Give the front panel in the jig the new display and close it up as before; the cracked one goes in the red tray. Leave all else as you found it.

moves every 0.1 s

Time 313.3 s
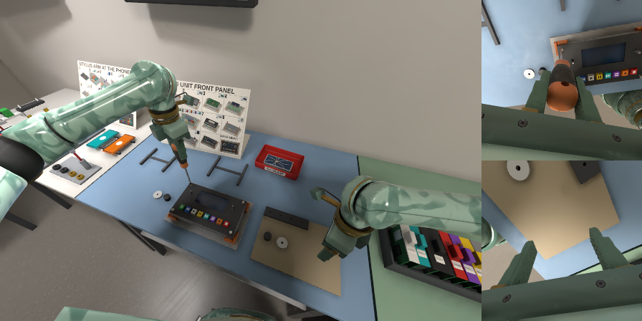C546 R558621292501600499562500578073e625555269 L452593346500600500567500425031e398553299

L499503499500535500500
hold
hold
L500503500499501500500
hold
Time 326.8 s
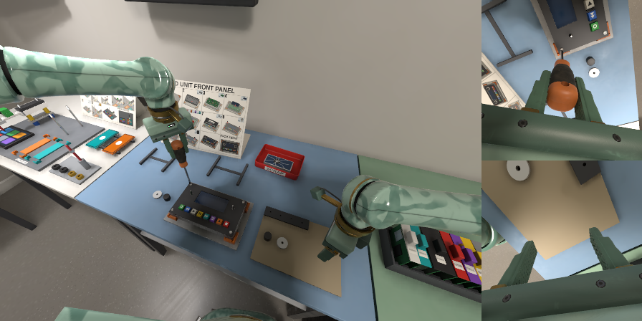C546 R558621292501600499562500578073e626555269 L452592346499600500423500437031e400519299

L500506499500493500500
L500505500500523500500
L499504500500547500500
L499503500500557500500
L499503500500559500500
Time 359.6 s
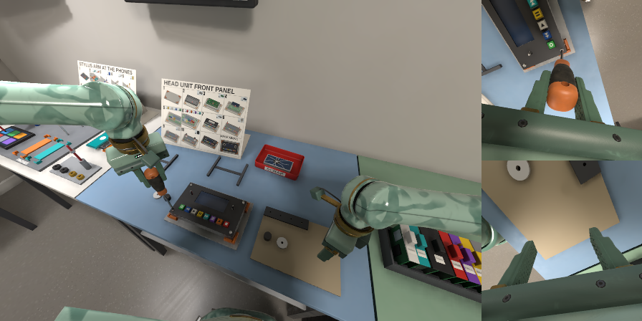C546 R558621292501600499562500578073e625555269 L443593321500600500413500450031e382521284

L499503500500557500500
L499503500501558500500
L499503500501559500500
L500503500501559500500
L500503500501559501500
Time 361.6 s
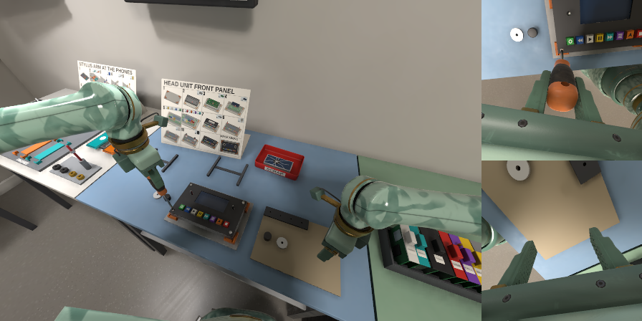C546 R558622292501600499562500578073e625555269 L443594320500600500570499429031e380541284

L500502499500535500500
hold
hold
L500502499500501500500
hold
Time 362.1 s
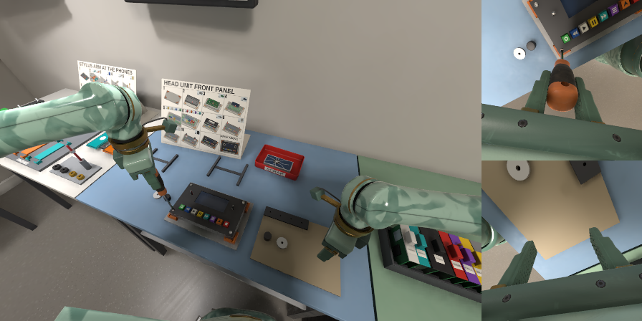C546 R558622292501600499562500578073e625555269 L443594320500600500546500411031e380543284

hold
L500498500499496500500
L501494501499489500500
L501494500500471500500e500488501
L501497499500452500500
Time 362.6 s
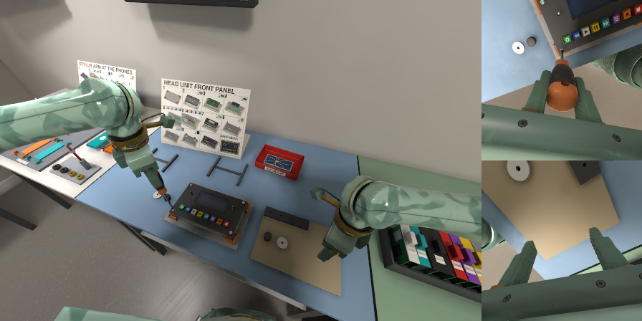C546 R558621292501600499562500578073e625555269 L443592320500600500564500423031e380540284

L500498499500444500500
L500499500500442500500
L500499500500443500500
L500499500500443500500
L500499500499443500500
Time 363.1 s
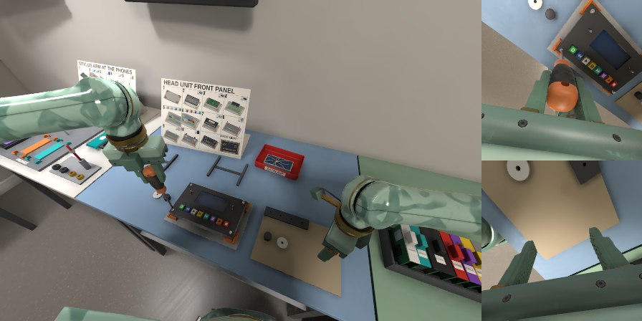C546 R558621292501600499562500578073e625555269 L443592320500600500598499521031e380535284

L500500500499443500500
L501500500500443500500
L500499499500442500500e502487500
L500499499499442500500
L500499500499443500500
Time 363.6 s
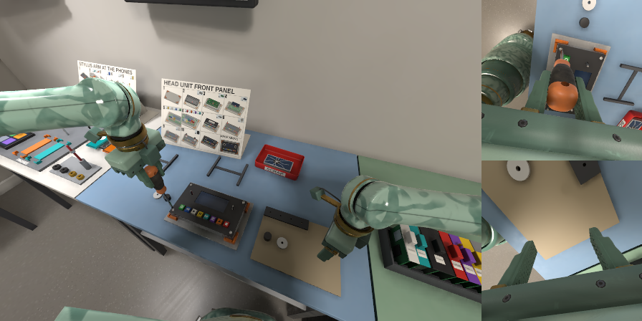C546 R558621292501600499562500578073e625555269 L443592320500600500524500597031e380530284

L500499500500443500500
L500499500500442500500
L500499500500443500500
L499499500499443500500
L500500499499442500500
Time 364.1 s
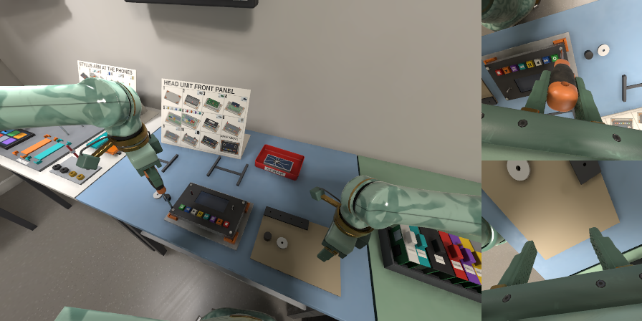C546 R558621292501600499562500578073e625555269 L443592321500600500425500566031e381526284

L500500499500443500500
L500499500500442500500e504487500
L499499499500442500500
L500499499500443500500
L500500499500447500500
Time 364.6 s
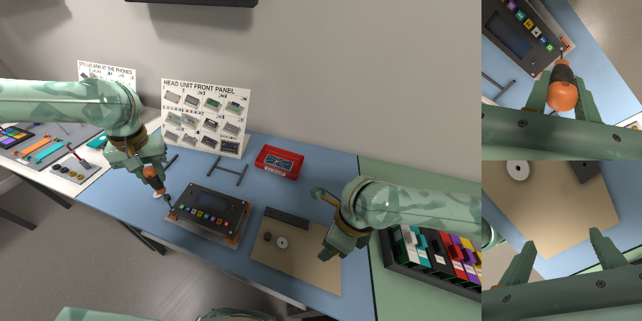C546 R558621292501600499562500578073e625555269 L443592320500600500407500463031e383520283

L500503499500467500500
L500506500500493500500
L500505500500523500500
L499503500500546500500
L499503500501556500500
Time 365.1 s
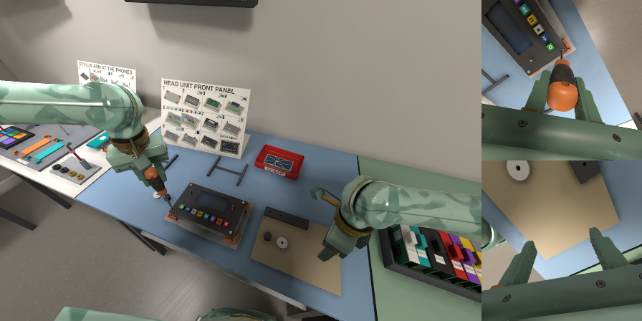C546 R558621292501600499562500578073e625555269 L443593321500600500405500469031e382521284

L499503500501559500500
L499503500501559500500
L499503500501559500500
L500503500501560500500
L500503500501560501500e499507501
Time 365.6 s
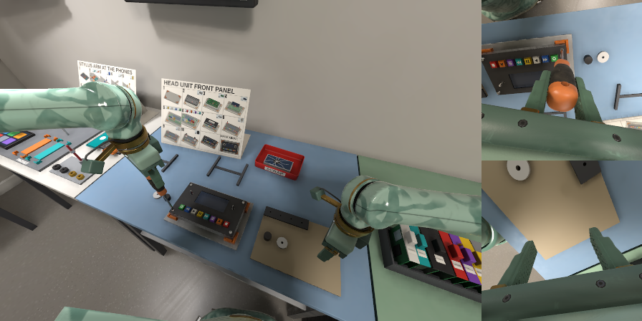C546 R558621292501600499562500578073e625555269 L443593320501600500431500572031e381527284

L500503500501559500500
L499503500501560500500
L499502500501559500500
L499502500501559500500
L499502500501559500500
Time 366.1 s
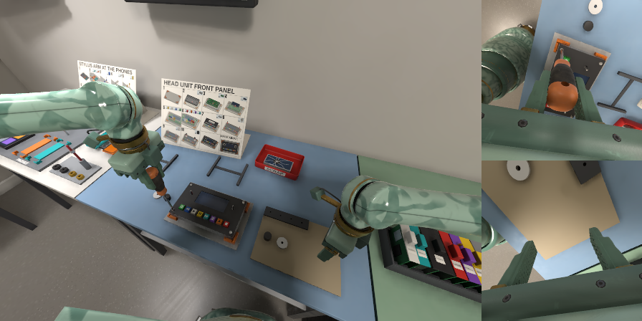C546 R558621292501600499562500578073e625555269 L443594320501600499534500594031e380532284

L500502500501560500500
L500502500501560500500
L499502500501559500500e500506500
L499502500501559500500
L499502500501560500500
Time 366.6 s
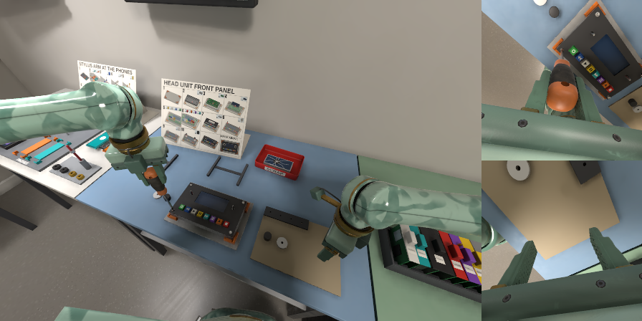C546 R558621292501600499562500578073e625555269 L443594320500600499599500510031e380536284

L499502500501559500500
L499502500501559500500
L499502500501559500500
L499502500500556500500
L499502500500535500500
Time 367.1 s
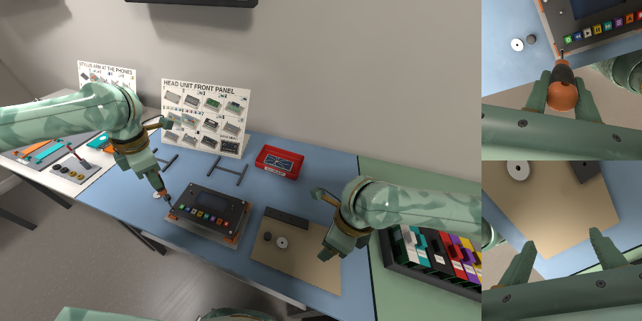C546 R558621292501600499562500578073e625555269 L443594320500600500555500416031e380541284

hold
hold
hold
L500498500500497500500
L501494500500489500500
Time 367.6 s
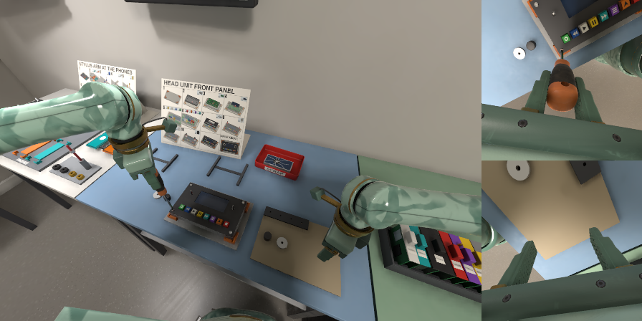C546 R558621292501600499562500578073e625555269 L443593320500600500547500412031e380541284

L501494499500471500500
L501497499500452500500
L500499500500444500500e500488500
L500499500500443500500
L500499500499442500500
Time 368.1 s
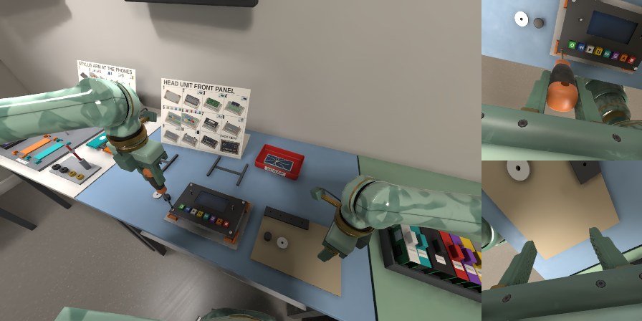C546 R558621292501600499562500578073e626555269 L443592320500600500597500478031e380536284

L500499500499443500500
L500499500500442500500
L501499500500442500500
L500499500500442500500
L500499500499443500500
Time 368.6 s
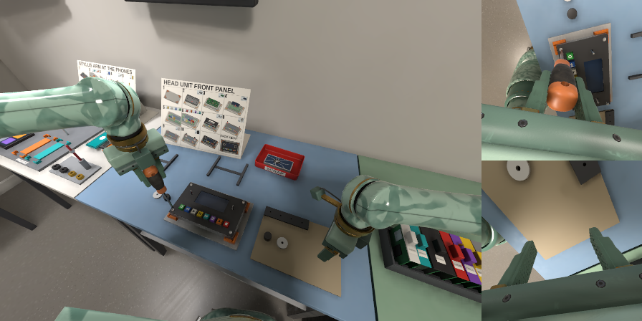C546 R558621292501600499562500578073e626555269 L443592320500600500564499577031e380532284

L500499499499442500500e501489500
L500499499500443500500
L500500500500443500500
L500500500499443500500
L499499500499442500500e503488500
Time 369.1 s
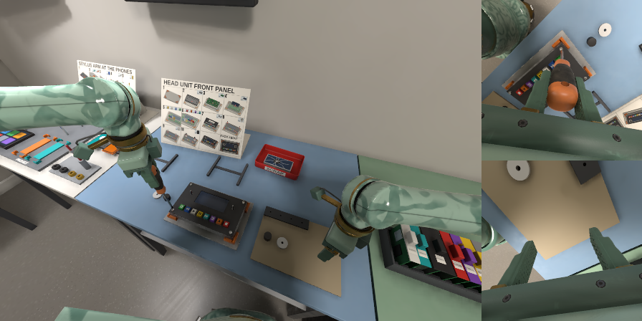C546 R558621292501600499562500578073e626555269 L443592320500600500461500592031e381527284

L500499500500442500500
L500499499500443500500
L500499499500443500500
L500499500499443500500
L500499499499442500500
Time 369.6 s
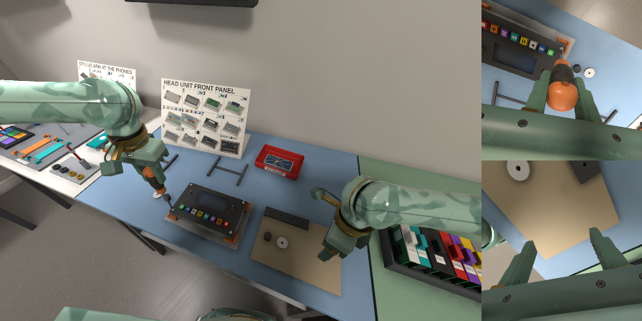C546 R558621292501600499562500578073e626555269 L443592321500600500400500506031e382521284

L500499499500443500500
L500500499500447500500
L499503500500467500500e501501501
L499506500500493500500
L500505499501521500500
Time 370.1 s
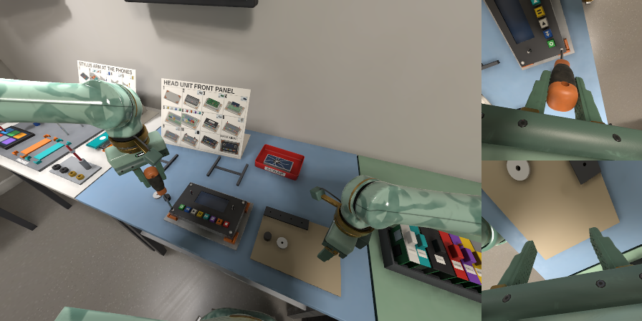C546 R558621292501600499562500578073e625555269 L443593321500600500421500439031e383519284

L500503499501543500500
L500502500500553500500
L499502500500555500500
L499502500501555500500
L500502500501555500500
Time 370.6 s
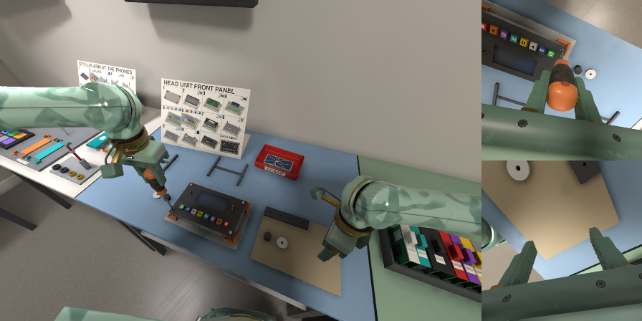C546 R558621292501600499562500578073e625555269 L443594320501600500404501528031e381525284

L500502500501555501500
L500502500501555501500
L499502500501555500500
L499502500501555500500
L500502500501555500500
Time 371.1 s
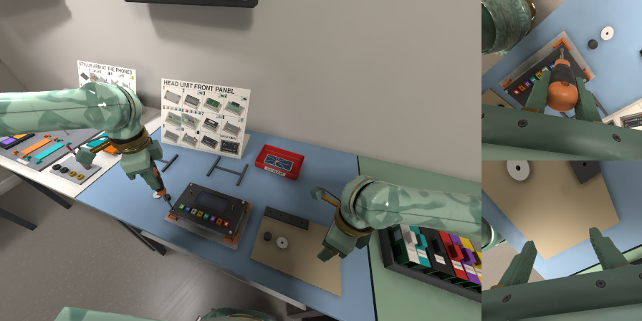C546 R558621292501600499562500578073e625555269 L443594320501600500475500597031e380530284

L500502500501554501500e500506501
L500502500501555500500
L499502500501555500500
L499502500501555500500
L500502500501555500500
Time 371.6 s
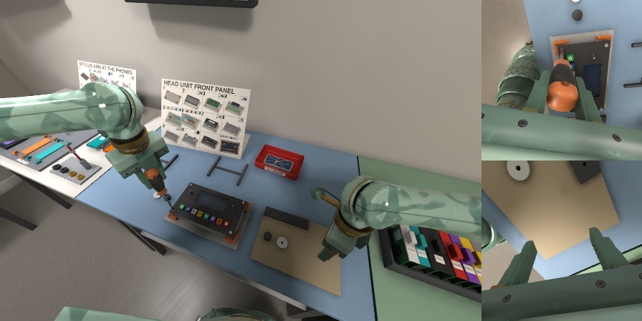C546 R558621292501600499562500578073e625555269 L443594320500600499571500571031e380534284

L500502500501555500500
L500502499501551500500
L499502499501532500500
L499502500501513500500
L500502500500504500500
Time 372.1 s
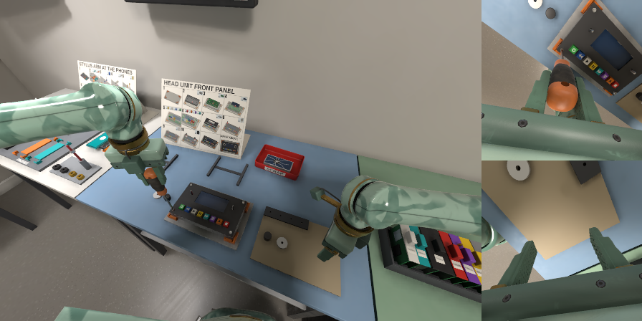C546 R558621292501600499562500578073e625555269 L443594320500600500599500510031e380538284

hold
L500502500500505500500
L500502500500520500500
L500502500501533500500e500502500
L500502499501525500500
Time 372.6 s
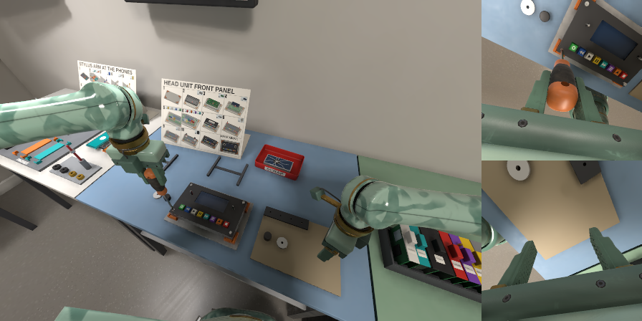C546 R558621292501600499562500578073e625555269 L443594320500600500599500485031e380538284

hold
L500502500
hold
hold
L500502500500496500500
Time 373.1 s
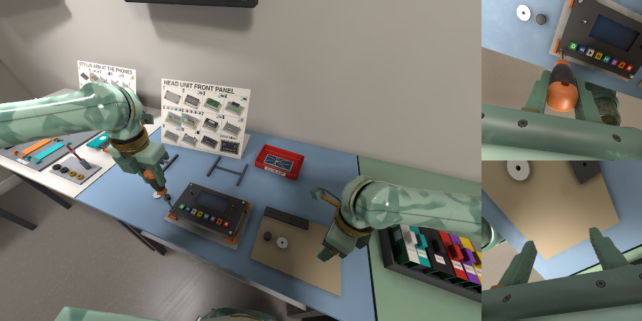C546 R558621292501600499562500578073e625555269 L443594320500600500598500479031e380538284

L500499500500490500500
L500491500500492500500
L501482499500493500500
L508480496500476500500
L517483494500455500500
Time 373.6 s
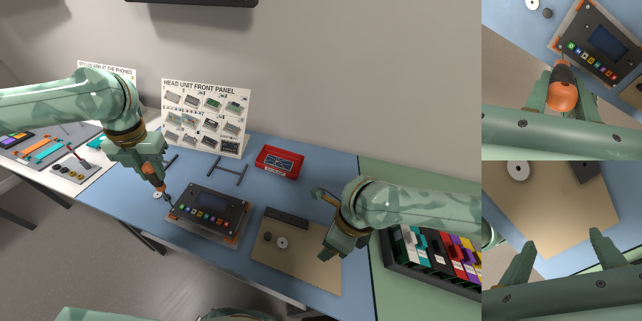C546 R558621292501600499562500578073e626555269 L445587319500600500599500513031e380534284

L523490492500445500500
L526497491499444500500
L528499489499443500500
L530499488500443500500e522477515
L533500487500443499500
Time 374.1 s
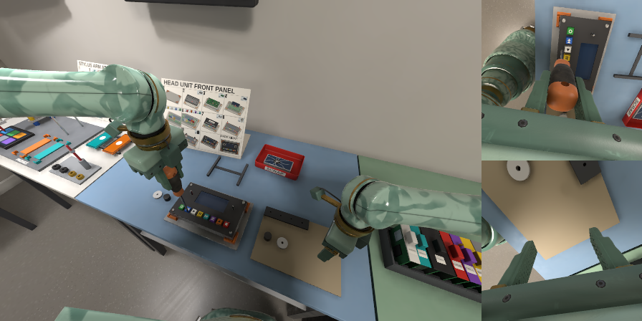C546 R558621292501600499562500578073e626555269 L461585314500600501535500594031e390523292

L534500487499444499500
L534499487499444500500
L533499487499444500500
L533499487500443499500
L531499487500443499500
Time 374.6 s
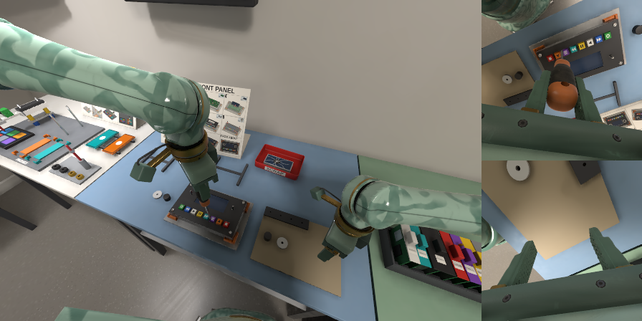C546 R558621292501600499562500578073e625555269 L479586307500600501434499575031e408509300

L529499488499444499500
L527500490499444499500
L523504491500443500500
L518508492500444500500
L511510495500443499500
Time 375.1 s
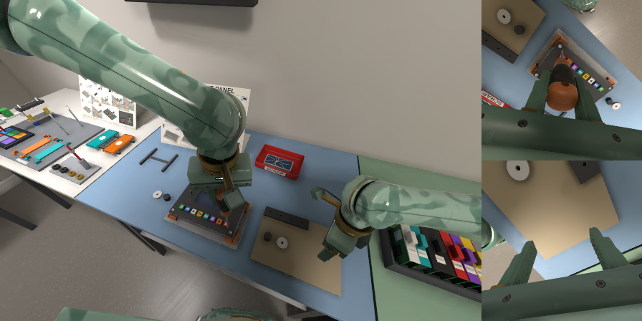C546 R558621292501600499562500578073e625555269 L491588303499600500403499477031e429496300

L504509498500448499500
L500505500500468500500
L499501500500489500500
hold
hold
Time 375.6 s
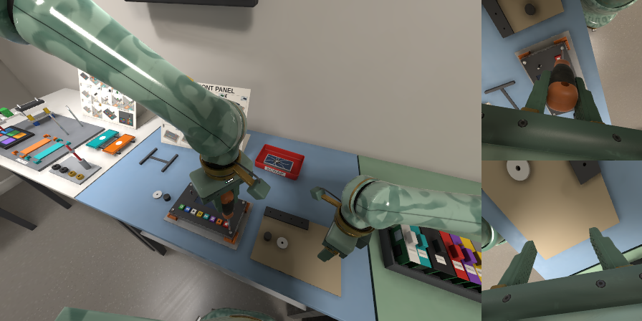C546 R558621292501600499562500578073e626555269 L492591303500600500419500441031e434491297

hold
L501499498
L502500497
L501500498500499500500
hold
hold
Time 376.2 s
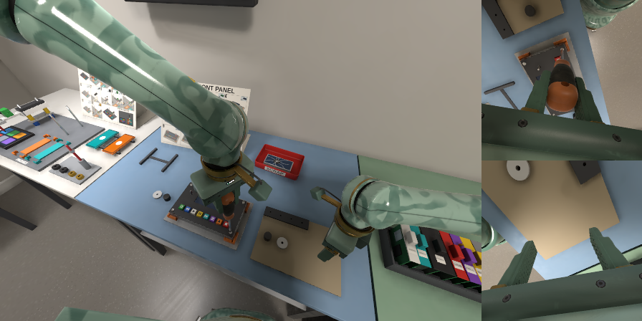C546 R558621292501600499562500578073e625555269 L492591302500600500420500440031e435491297

L500503500
L500507500500504500500
L500506500500525500500
L500504500500547500500
L499504500500557499500
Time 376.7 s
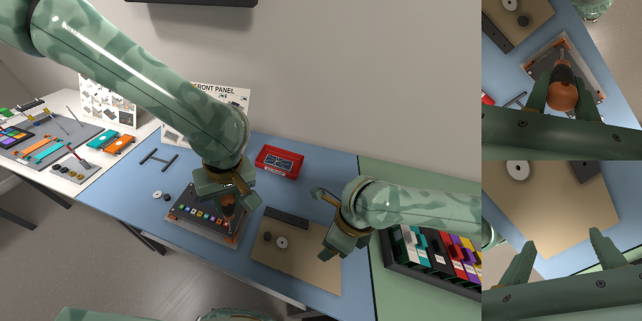C546 R558621292501600499562500578073e625555269 L492592303499600500404499473031e433496301

L499504501500559499500
L499504501500559500500
L500504500500560500500
L499504500501559500500
L499504500501559500500
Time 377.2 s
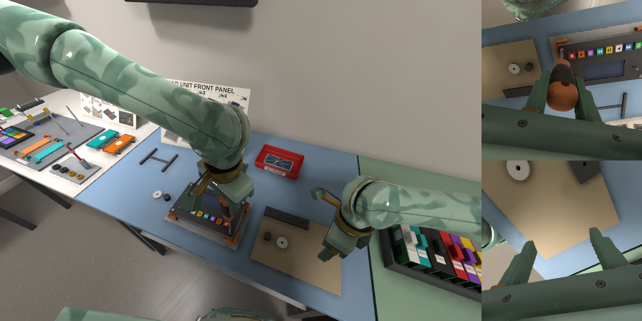C546 R558621292501600499562500578073e625555269 L492592302500600500434500575031e426509306

L499503501501559500500
L500503501501559500500
L500503501501559500500
L499503501501559499500
L499503501501559499500
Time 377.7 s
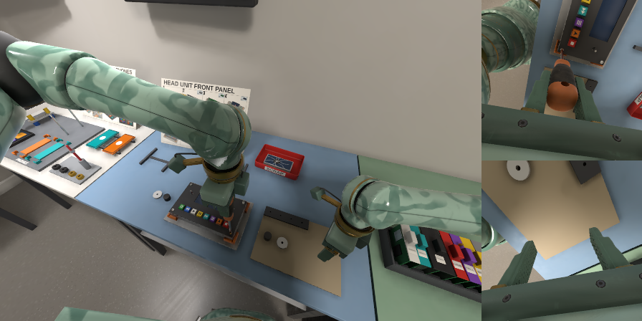C546 R558621292501600499562500578073e625555269 L492592302500600499539501592031e422521309

L500503500501559499500
L500503500501559499500
L500503500501560499500
L500503501501559499500
L500503501500559499500
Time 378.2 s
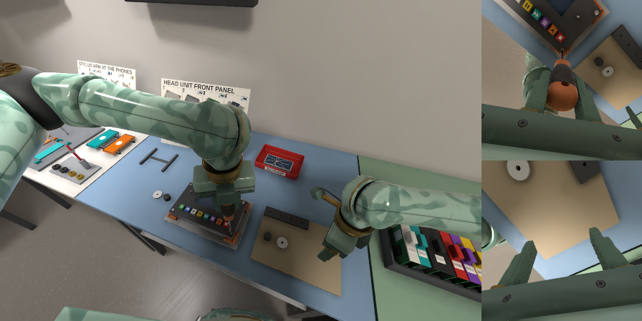C546 R558621292501600499562500578073e626555269 L492592302499600500600501506031e421531311

L499503500500559499500
L499504500501559499500
L499503500501560499500e499528499
L500503500500559499500
L500504500500559499500
